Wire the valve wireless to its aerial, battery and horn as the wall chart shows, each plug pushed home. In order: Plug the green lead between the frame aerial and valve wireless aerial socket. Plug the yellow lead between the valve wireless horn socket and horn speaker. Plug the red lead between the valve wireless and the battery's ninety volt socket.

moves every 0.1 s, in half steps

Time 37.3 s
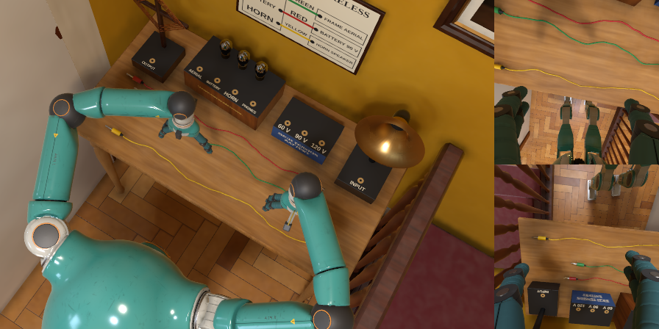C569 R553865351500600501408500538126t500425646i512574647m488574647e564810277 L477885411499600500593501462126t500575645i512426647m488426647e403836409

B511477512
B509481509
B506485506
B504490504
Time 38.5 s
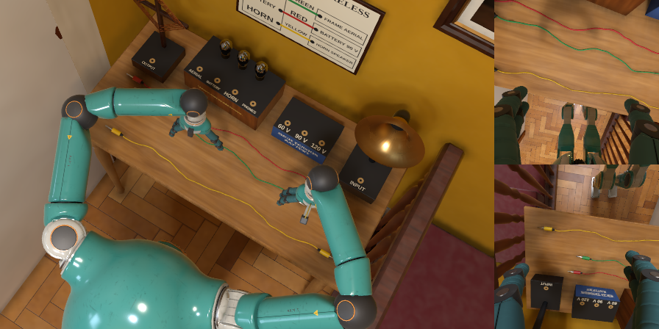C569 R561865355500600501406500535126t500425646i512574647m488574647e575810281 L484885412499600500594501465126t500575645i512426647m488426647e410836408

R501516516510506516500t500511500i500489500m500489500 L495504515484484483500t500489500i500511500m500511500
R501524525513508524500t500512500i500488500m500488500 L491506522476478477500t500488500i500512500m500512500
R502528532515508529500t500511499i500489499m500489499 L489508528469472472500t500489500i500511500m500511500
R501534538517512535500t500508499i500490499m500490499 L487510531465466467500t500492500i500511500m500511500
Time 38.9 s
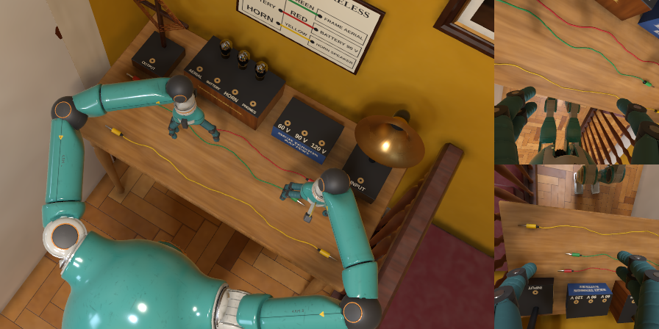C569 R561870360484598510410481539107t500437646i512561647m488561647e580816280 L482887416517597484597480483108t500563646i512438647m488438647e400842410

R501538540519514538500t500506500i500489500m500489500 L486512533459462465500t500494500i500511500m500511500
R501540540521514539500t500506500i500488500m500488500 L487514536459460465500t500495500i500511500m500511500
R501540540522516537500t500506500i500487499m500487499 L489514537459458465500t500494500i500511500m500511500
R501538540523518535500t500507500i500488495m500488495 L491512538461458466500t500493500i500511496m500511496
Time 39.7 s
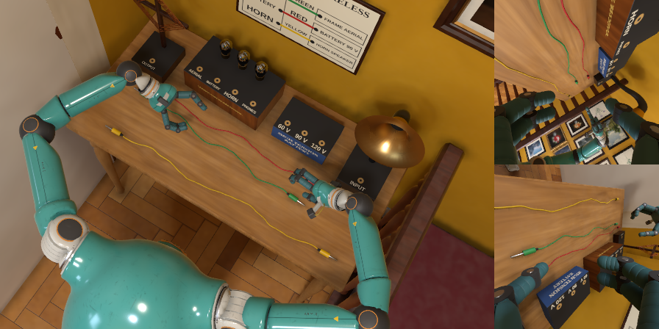C569 R559886378444566550448425542060t500454645i512531632m488531632e590837275 L480891432578556470560449562062t500546645i512467634m488467634e374864406

R493532528525530527500t500510489i500492498m500492498 L500512536462450473500t500491490i500510497m500510497e457532479
R492532525521534526500t500512486 L501514534461450475500t500487487i500504499m500504499
R491534522517536524500t500511490 L502514532463450475500t500489491i500504500m500504500
R492538521511538523500t500508494 L501514534462450477500t500491494
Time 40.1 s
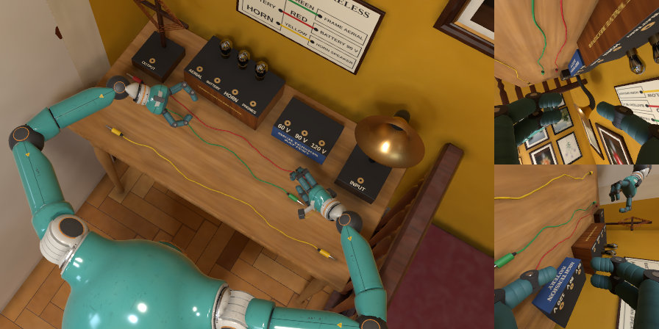C569 R558893385448546572475411538038t500468631i512524631m488524631e592848270 L481894440594533491521464591040t500532631i512475631m488475631e365871401

R492542521505538522500t500506499i500499500m500499500 L500516533460450476500t500494498i500502500m500502500
R494542522500540522500t500505500 L498518532460450476500t500495500
R497536521497540521500 L495520533462450477500t500501501i500503499m500503499
R499528520495538520500 L491520531462450477500t500498500i500501500m500501500
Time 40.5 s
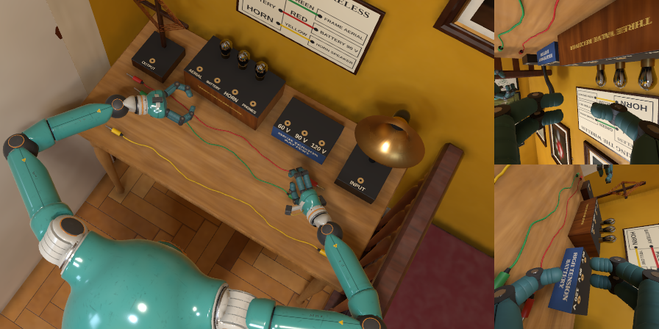C569 R557901390465537586503409541031t500475630i512523631m488523631e593852272 L480897448596518521480493598032t500526630i512477631m488477631e361877397

R501520521495536520500 L488522530459450478500
R501514516491534518500 L484520532459450478500i500499500m500499500
R502512514487532514500 L480518532461450479500
R502514510483528507500 L476518531460450483500
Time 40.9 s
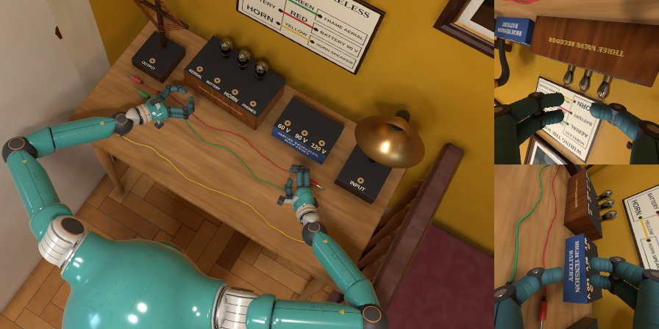C569 R557905394483539590526413543030t500476629i512523631m488523631e594852278 L476901455585514552447527580031t500525629i512477631m488477631e360879396

R499518506480522506500 L474516532459450484500
R499520502474518503500 L470516530457450488500
R500520500470516501500 L467518526454452493500
R501522498467516500500 L465520523452452499500
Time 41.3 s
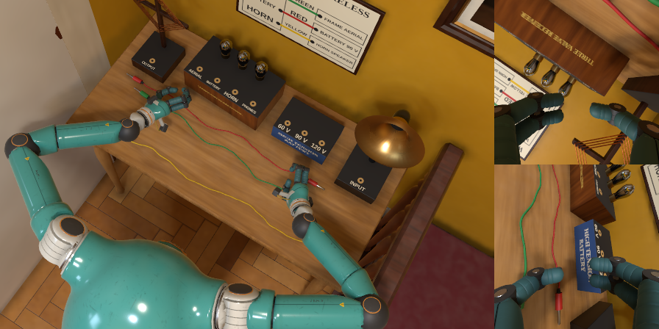C569 R557909395494553585534421551030t500476629i512523631m488523631e595852284 L470905462565525571429551547031t500524629i512477630m488477630e363876398

R503522495465514499500 L461524521452452503500
R504518491461514499500 L458524518451454505500
R505516489456514499500 L455524514449456509500
R502514486453510500500 L454522513448458511500
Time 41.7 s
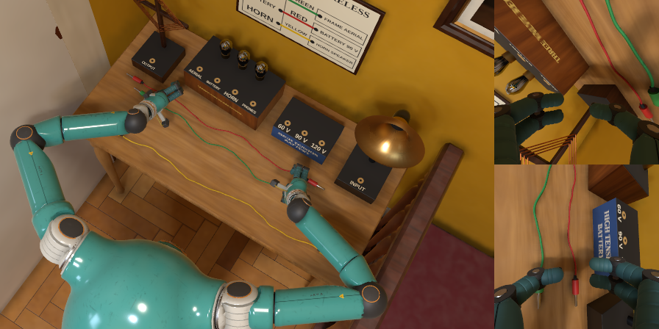C569 R558913393503574567540438567030t500476629i512523631m488523631e595854293 L460910466537554576419559499031t500524629i512477630m488477630e368870402

R503510484453510500500 L455520511447458512500
R502508483453510500500 L455516510446458511500
R502508483453508500500 L457514506446458510500
R501508485453508500500 L458512504446460510500
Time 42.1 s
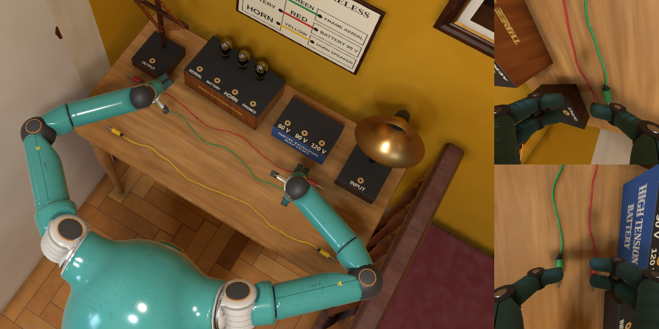C569 R559916389507593537546464581030t500476629i512523631m488523631e594856305 L449915468510582556423542452031t500524629i512477630m488477630e376866406

R501508485454508498500 L458512504446462510500
R502508487460506496500 L462510504452464508500
R503506490464506496500e483504554 L468510502459468507500
R503504495473506496500e484500543 L476508499471476506500e541492511
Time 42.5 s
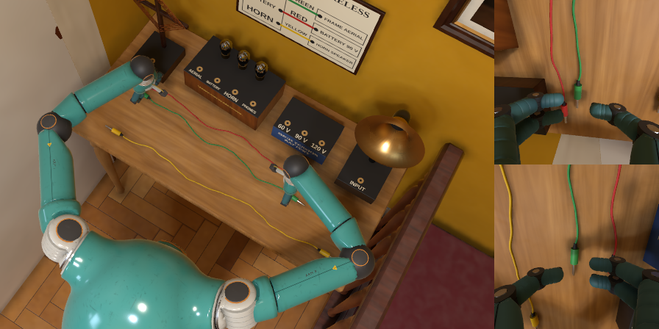C569 R560919385510599502550494586030t500476629i512523631m488523631e590859318 L439918468492598517442509419031t500524629i512477630m488477630e387865410

R502504496482504496500 L482506500480484506500
R499502497490502497500 L491500500
L496502500497498501500
hold
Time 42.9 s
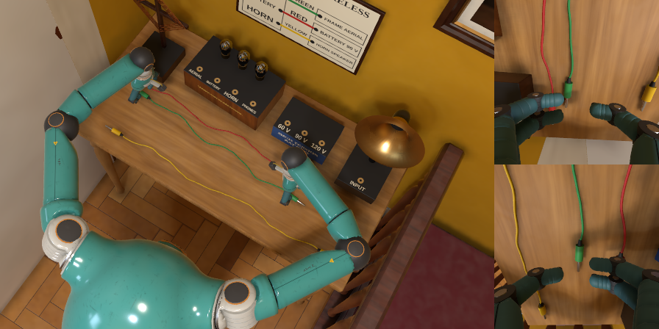C569 R560919384512599492552500586030t500476629i512523631m488523631e588859322 L437919468489599507448500415031t500524629i512477630m488477630e391864410

L500500500
R502502501 L502502501502500501500
R501510503500502500500 L503510508
R502522505500506500500 L504522515500504500500
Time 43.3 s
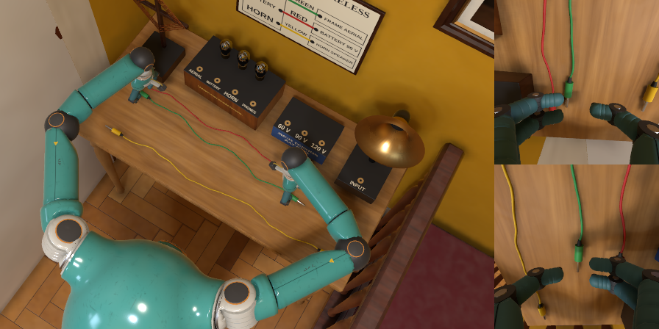C569 R560920384512599493552500585030t500476629i512523631m488523631e588859322 L437920468488599507448500414031t500524629i512477630m488477630e392864410

R502534505500510500500 L503536517499508502500
R500540504500512500500 L504544515501510503500
R498542504502510501500 L504548511502508501500
R499542502 L500548504502506501500
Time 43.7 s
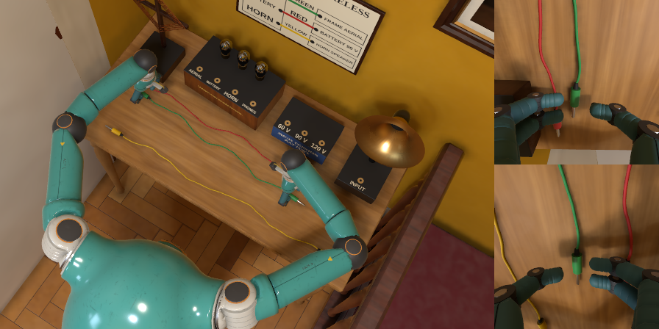C569 R560927385511599492558500581030t500476629i512523631m488523631e588864323 L438928471488599508443500418031t500524629i512477630m488477630e396868410

R500536500 L499542502
R500528500 L501532503
R500518500 L500524500
R500512500 L501514498
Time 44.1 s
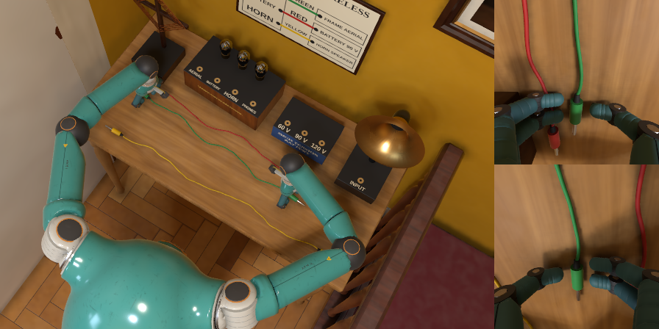C569 R560935385511599492559500581030t500476629i512523631m488523631e587867324 L438937472488599509442500419031t500524629i512477630m488477630e397872410

L500506500
R501502498
hold
hold
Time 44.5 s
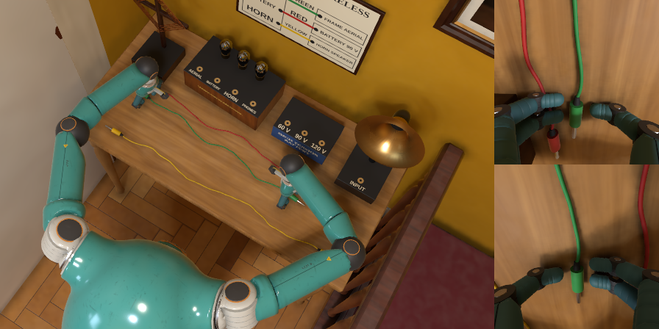C569 R560935385511599492559500581030t500476629i512523630m488523631e587867323 L438937472488599509442500419031t500524629i512477630m488477630e397873410

Rt500503500i500496500m500496500 Lt500496500i500504500m500504500
Ri500495500m500495500 Lt500495500m500505500
Rt500504500m500495500 Li500504500
Rt500503500i500496501m500495500 Lt500497500i500504500m500505500
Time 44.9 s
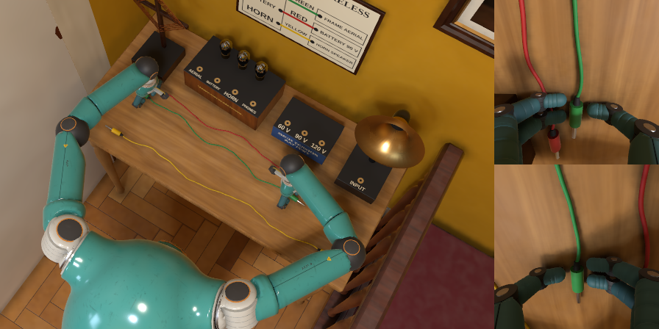C569 R560935385511599492559500581023t500478630i512519630m488519631e587867323 L438937472488599509442500419023t500520629i512480630m488481630e397873410

Rt500503500i500496501m500495500 Lt500498500i500504501m500505500
Rt500503500i500496501m500495500 Lt500497500i500504501m500505500
Rt500504500i500495500m500495500 Lt500497500i500504501m500505500
Rt500504500i500495500m500495500 Lt500496500i500505500m500505500
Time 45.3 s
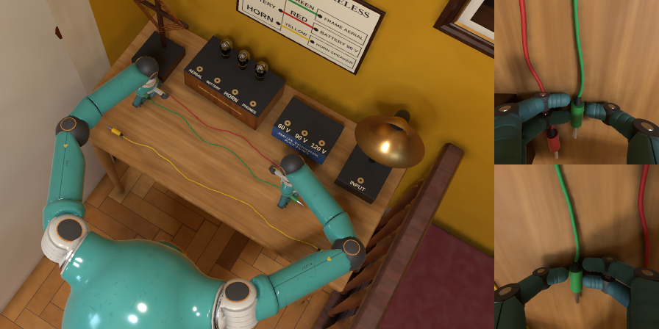C569 R560935385511599492559500581015t500482630i512514631m488514631e587867323 L438937472488599509442500419015t500517630i512485631m488486630e397873410

Rt500504500i500495500m500495500 Lt500496500i500505500m500505500
Rt500499500i500495500m500501500 Lt500501500i500505500m500499500
Ri500495500 Li500505500
Rt500502498i500499499m500498499 L500502500t500496497i500502498m500504498
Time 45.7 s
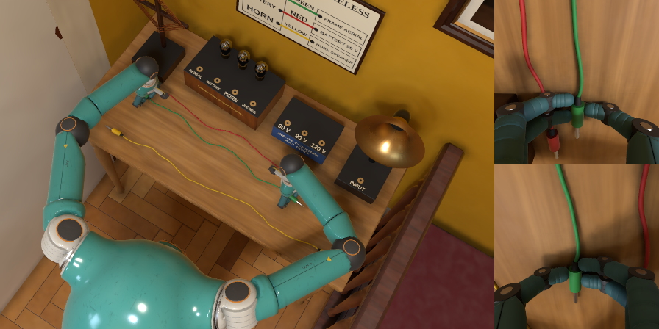C569 R560935385511599492559500581012t500482630i512510631m488513631e587867323 L438937472488599509442500419013t500517630i512489631m488487631e397872410

Rt500507496i500498498m500494497 Lt500491495i500504497m500507497
Rt500508496i500498498 Lt500493497i500502498m500506498
Rt500506497m500495498 Lt500493497i500504498m500506498
Rt500506497i500496498m500494498 Lt500493497i500505498m500507497
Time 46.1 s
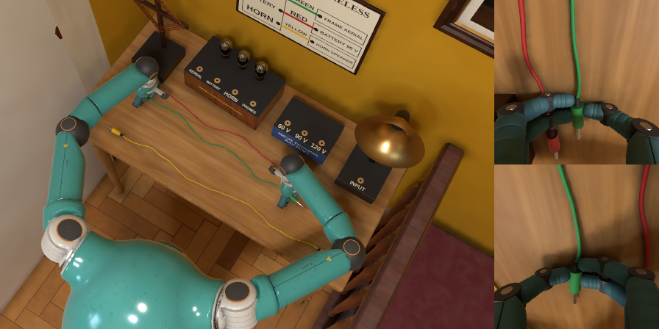C569 R560935385511599492559500581009t500484629i512510630m488511630e587867323 L438937472488599509442500419009t500515629i512490630m488488630e397873410

Rt500507496i500495497m500493497
Rt500508496 Lt500492496
Ri500494497m500493497 Li500506497m500508497
R500498500 L500498500
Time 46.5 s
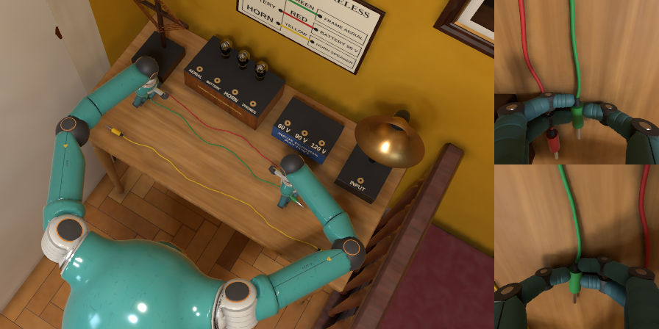C569 R560935385511599492559500581008t500485629i512509630m488511631e587867323 L438937472488599509442500419009t500515629i512490630m488489631e397873410

R500486500t500508496 L500488500t500492496
R499472502t500509496m500492496 L500474500501500498500t500491495m500508496
R493460510506502501500i500494497 L500458500503496493500i500507497m500509496
R485454522513502504500t500509495i500493497 L501448503506490487500
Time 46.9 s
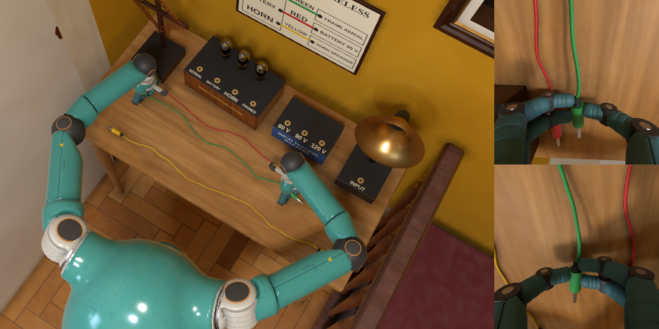C569 R559929387510599496559498580008t500485629i512509630m488511631e588865323 L438931472491599510444504417008t500515629i512490630m488489631e394870410

R472448540522504509500m500491496 L499444506512484479500e451476496
R459448558530506512500e497482505 L502448510517480470500t500490495i500507496m500509495e439480493
R447446572537506516500t500510495 L504454515517476464500
R442446583540506519500 L507460519519472460500i500508496m500510495
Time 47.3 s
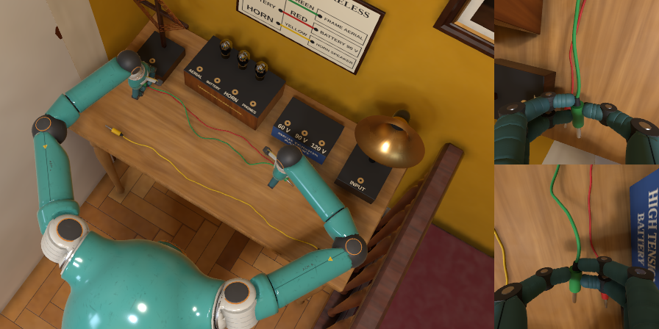C569 R549917401500598519563485576008t500485629i512509630m488511631e587862324 L439920475511597523462526411008t500514629i512490630m488489631e382867408

R439450588540506519500t500511494i500492496m500490495 L508464524520470459500t500489494
R439448588541506520500 L510466529520470459500
R438448588541506522500 L509470531518472458500
R438450588539506521500 L508472529518472458500
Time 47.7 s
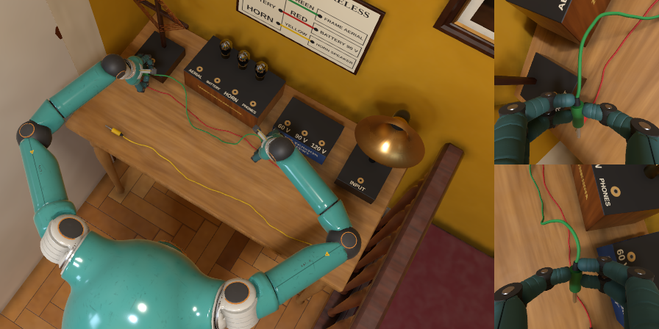C569 R535905421487587547570475567008t500485629i512509630m488511631e584864330 L442912482533585542494546412008t500514629i512490630m488489631e372869404

R435452589539506521500e476514535 L508472530518472458500
R436452587538506523500e474516536 L508472530516472457500
R436456587538508523500e470524539 L506474529515474456500
R434462590538508523500 L504480529513474455500
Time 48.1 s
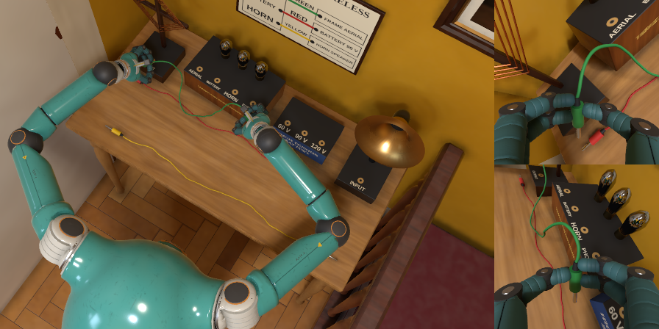C569 R520894441476567570578470555008t500485629i512509630m488511631e578868339 L444906489547565560528553420008t500514629i512490630m488489631e365873401

R434464595537510525500 L500482531511474454500
R433472597536510526500 L500486531511474454500
R433484597533512527500 L501494530509476453500
R431494598532514526500 L500500527507478452500
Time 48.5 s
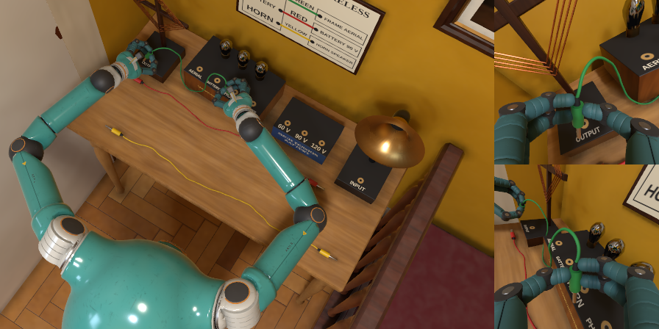C569 R504887462471542586588475541008t500485629i512509630m488511631e565878350 L444903496553542573560542432008t500514629i512490630m488489631e363881397

R428508598530516526500e398560551 L498508528506478452500
R428518594527518526500e384558546 L496516527504478451500
R433524583522518524500 L494520522501478456500
R443526572517518519500 L494520517500480462500
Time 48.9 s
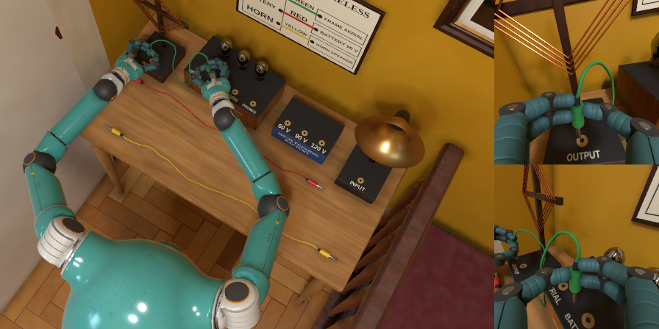C569 R489890482476521595595487527008t500485629i512509630m488511631e541889360 L443905501552522583581519444008t500514629i512490630m488489631e369898393

R457520552511514514500 L496514513502484472500
R469516532506510510500 L497512507502490481500
R486508515 L499504502503494490500
hold
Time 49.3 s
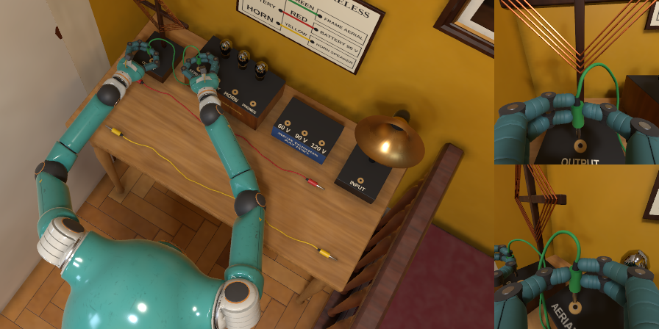C569 R483893488480516597597492521008t500485629i512509630m488511631e524892363 L442907502548515586586509450008t500514629i512490630m488489631e375908390

L502500501500500500500
hold
hold
hold
R500506500 L502506501
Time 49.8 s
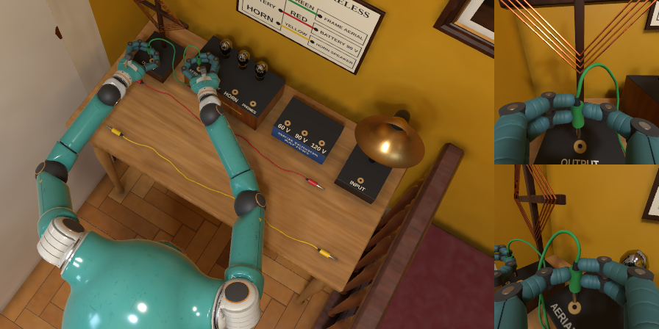C569 R484893488481516597597491521008t500485629i512509630m488511631e524892363 L443907503548515586586509450008t500514629i512490630m488489631e375908390

R501512503502500501500 L503512504499500502500
R501518503 L503516504
R500520500 L502520501
R500524500 L501528498
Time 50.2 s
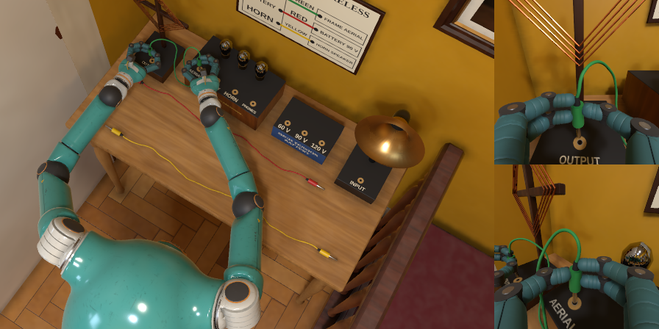C569 R484897489481515597597492521008t500485629i512509630m488511631e522894362 L443911503548516586586510450008t500514629i512490630m488489631e376909390

R500528500 L500534500
R500530500 L500538500
R500532500 L500540500
R502536501 L499542502
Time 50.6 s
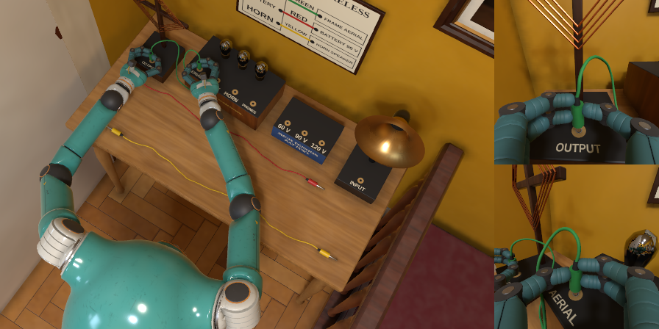C569 R483901488480514597597492521007t500485629i512509630m488511631e520896361 L443917503548515586586510450008t500514629i512490631m488489631e378911388

R502534501 L499542502
R502534501
L498536504
R501528503 L498524504
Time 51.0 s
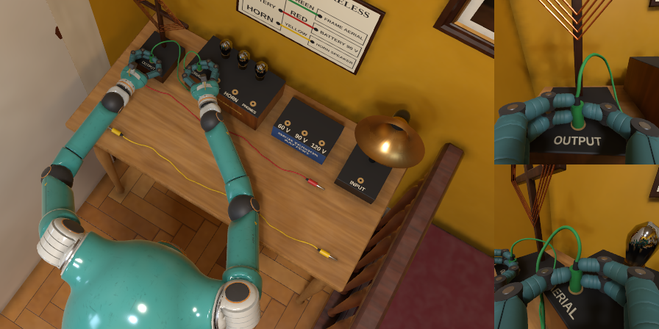C569 R483904488480514597597491521007t500486629i512509631m488511631e520897361 L443920503549515586586510450008t500514629i512490631m488489631e378912388

R501520503 L498522504
R501520503 L498526504
R501524503 L498528504
R501526503 L498532504
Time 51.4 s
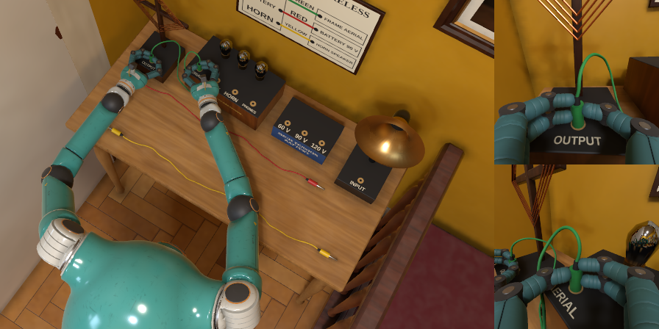C569 R483904488480514597597491521007t500486629i512509631m488511631e519897361 L443920503549514586586510450008t500514629i512490631m488489631e379912388

R501530503 L498534504
hold
R501532503 L498536504
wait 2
R501514503 L498518504
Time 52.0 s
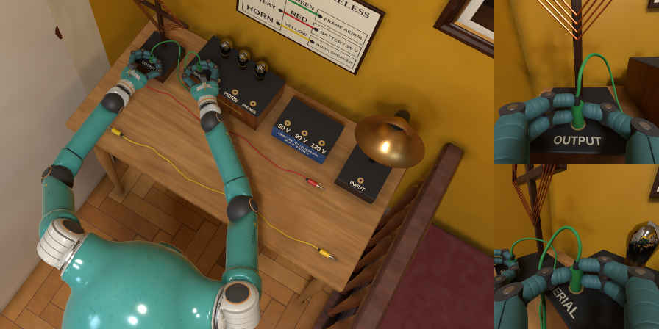C569 R483904488480513597597491521007t500486629i512510631m488512631e518897361 L443920503549513586586510450008t500514629i512490631m488489631e379912388

R501498503 L498502504
R501496503 L498498504
hold
hold
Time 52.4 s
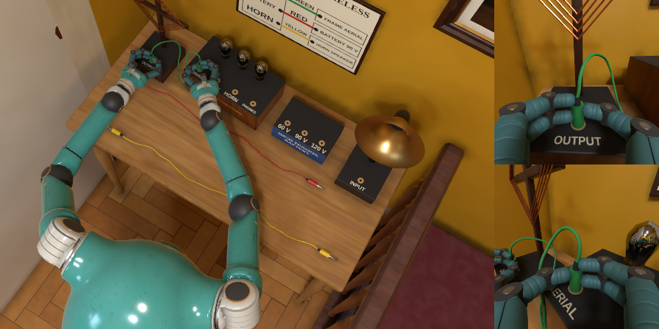C569 R483904488481515597597492521007t500486629i512510631m488511631e520897361 L443920503548516586586510450008t500514629i512490630m488489631e378912388

Rt500509495i500493496m500491495 L497500501t500491495i500506496m500508495
R502498501t500501497i500501498m500499497 Lt500498498i500498498m500500497
Rt500493501i500510500m500508499 Lt500507500i500490500m500491499
R501498498t500490501i500513500m500511499 L496500498t500510502i500487501m500489500
R502498486t500490502i500513501m500512500 L491498491t500510502i500488501m500489501
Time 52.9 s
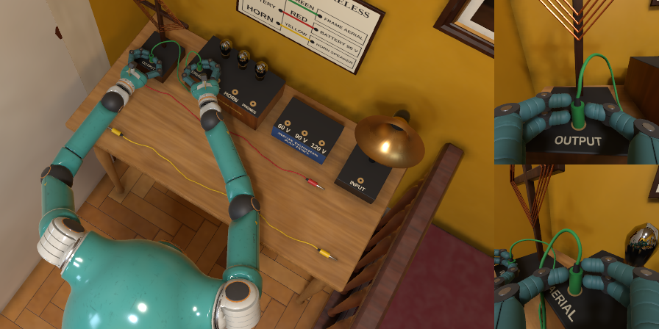C569 R484903488481515597597492521019t500481630i512516630m488517630e520897361 L443920503548516586586510450019t500519629i512483630m488483630e378912387

R507500472t500494500i500507500m500507500 L489498481t500506500i500493500
R510496456498500499500t500498499 L484494468t500502499m500497500
R513492442496498498500t500501499 L477490460499502502500t500500499
R525486425494496495500m500500501e580524463 L470488457496506513500t500499500
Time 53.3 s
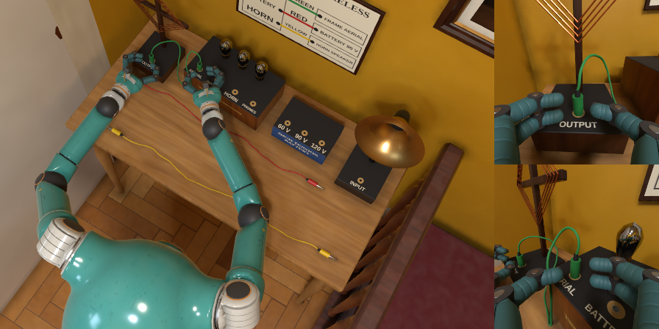C569 R485902481481516597597491521031t500475630i512523630m488523630e529904355 L440919497548516586586510450032t500525630i512477630m488477631e372915383

R539482414487492489500 L470488457492512525500
R556486403480488481500 L478494463489516532500i500501500
R568492395476486477500 L484502468486516538500
R576500394472484475500e624446451 L493502472485516540500
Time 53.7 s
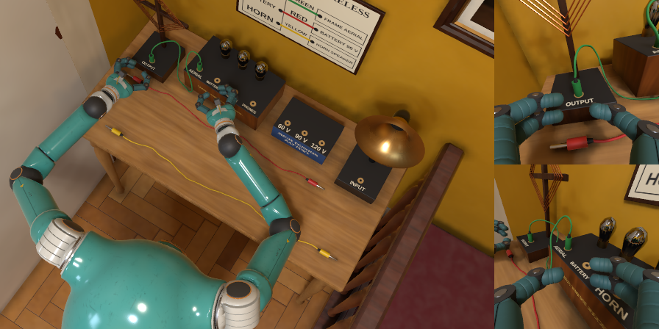C569 R498898458477531592594482529030t500476629i512523630m488523631e554902346 L434917487551535579576525440030t500524630i512477630m488477631e357901384

R576506394468484474500e616432447 L500506473484516541500
R579510396468484474500e601432442 L505506476484516541500
R578514398470484474500e587434435 L508504475485518540500
R580518399469486476500e576436430 L509504473486520538500
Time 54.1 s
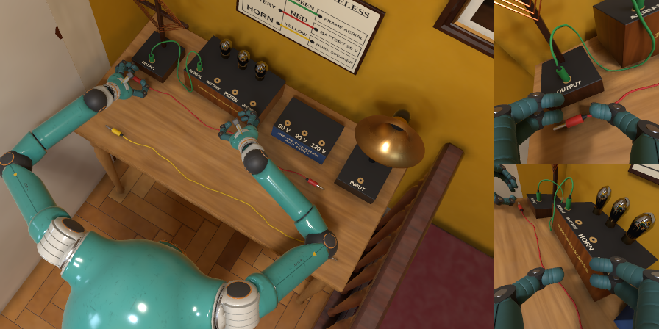C569 R515901435476554580585472545030t500476629i512523630m488523631e576889333 L434919481545558568558538428030t500524630i512477630m488477631e355887390

R579522401468488478500e567438426 L507504472486520538500
R577524400470488479500 L504506469486522538500
R577524400470486479500 L501502465485524535500
R576526401470488479500 L496504462485524535500
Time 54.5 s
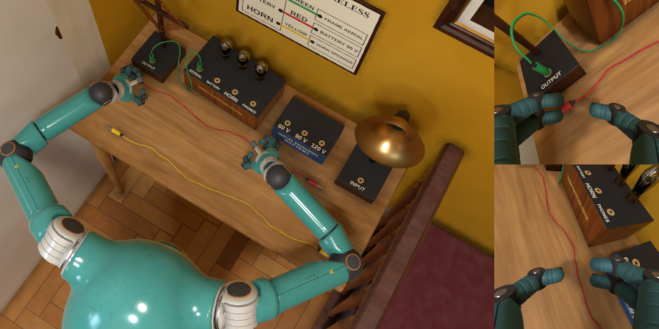C569 R532907412480574564575469558030t500476629i512523630m488523631e589876316 L435920474537576554533543416030t500524630i512477630m488477631e357879394

R577526400470488479500 L491504458485526535500
R576526399469488481500 L489504455484528532500
R576524397468488480500 L485504453484528532500
R574522398468488480500 L481504453484528532500
